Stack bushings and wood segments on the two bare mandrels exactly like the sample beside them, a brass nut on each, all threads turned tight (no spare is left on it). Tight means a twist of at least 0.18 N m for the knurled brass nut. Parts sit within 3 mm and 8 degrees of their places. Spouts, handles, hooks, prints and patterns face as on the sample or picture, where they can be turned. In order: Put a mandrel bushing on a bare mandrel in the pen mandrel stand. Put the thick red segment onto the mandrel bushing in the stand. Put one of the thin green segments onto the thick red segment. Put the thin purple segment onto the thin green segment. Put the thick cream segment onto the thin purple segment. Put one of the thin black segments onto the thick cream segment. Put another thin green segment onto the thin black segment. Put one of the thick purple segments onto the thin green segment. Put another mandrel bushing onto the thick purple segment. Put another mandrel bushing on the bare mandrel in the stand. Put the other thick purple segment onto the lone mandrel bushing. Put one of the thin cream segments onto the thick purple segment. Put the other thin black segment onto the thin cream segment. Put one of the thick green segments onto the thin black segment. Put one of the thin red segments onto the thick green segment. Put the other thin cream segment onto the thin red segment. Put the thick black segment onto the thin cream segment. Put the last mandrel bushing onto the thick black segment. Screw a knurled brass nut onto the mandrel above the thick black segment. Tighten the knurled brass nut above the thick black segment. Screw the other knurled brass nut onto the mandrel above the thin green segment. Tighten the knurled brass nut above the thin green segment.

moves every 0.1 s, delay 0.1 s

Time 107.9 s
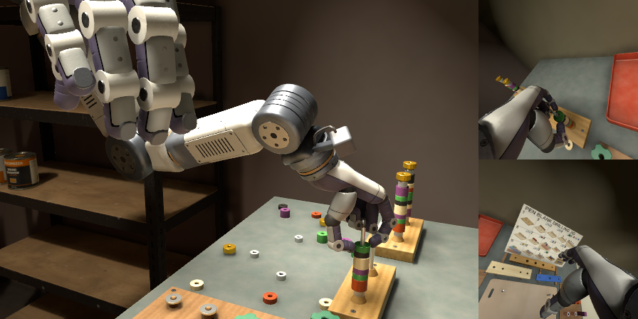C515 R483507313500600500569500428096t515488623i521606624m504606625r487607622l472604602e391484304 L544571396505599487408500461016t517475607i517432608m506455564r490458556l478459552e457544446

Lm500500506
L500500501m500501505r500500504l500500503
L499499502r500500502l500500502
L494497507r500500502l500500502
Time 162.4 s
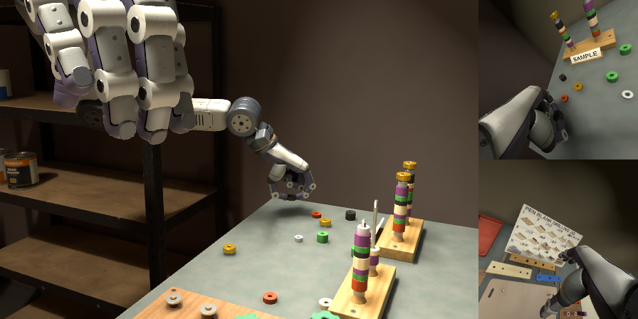C515 R483507314500600500569500428096t515488623i521606624m504606625r487607622l472604602e391484304 L530586489500600500401500483008t518470606i518437608m506456563r490458557l478459551e425533501

L516478450
L516479449
L517479449
L516480449e533502481
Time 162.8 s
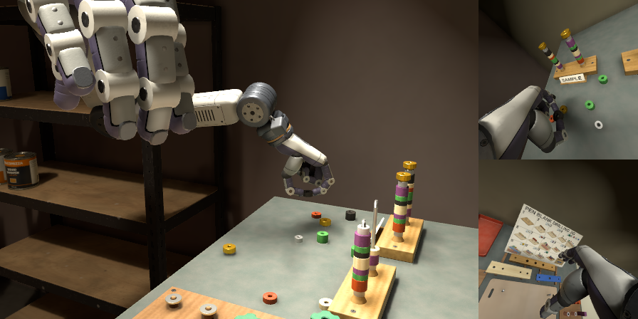C515 R483507314500600500569500428096t515488623i521606624m504606625r487607622l472604602e391484304 L536577470500600500401500483009t518470606i518437608m506455563r489457556l478458551e434536495

L516480449
L516481449
L517481449
L517481448
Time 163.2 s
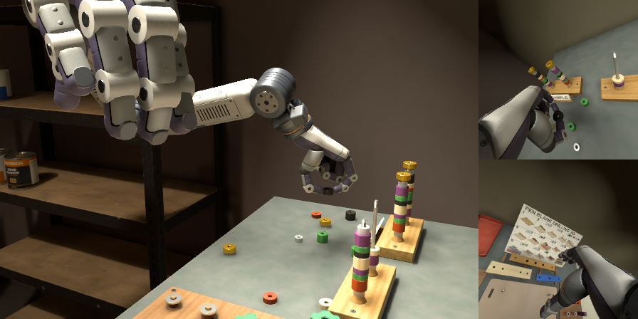C515 R483507313500600500569500428096t515488623i521606624m504606625r487607622l472604602e391484304 L543569450500600500401500483009t518470606i518437608m506455563r489457556l478458551e447537486

L517482448
L516484449
L515484451
L513487457
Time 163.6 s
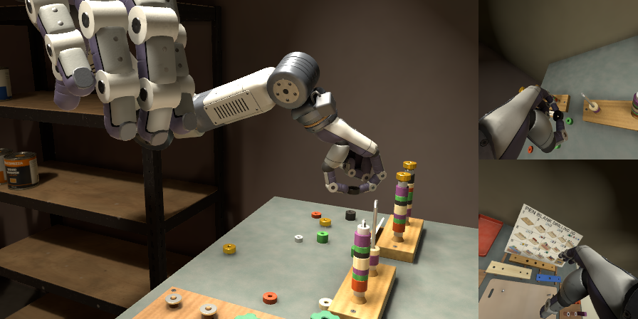C515 R483507313500600500569500428096t515488623i521606624m504606625r487607622l472604602e391484304 L549562430500600500401500483009t518470606i518437608m506455563r489457556l478458551e460537473

L510491468
L506496481
L503498492
hold
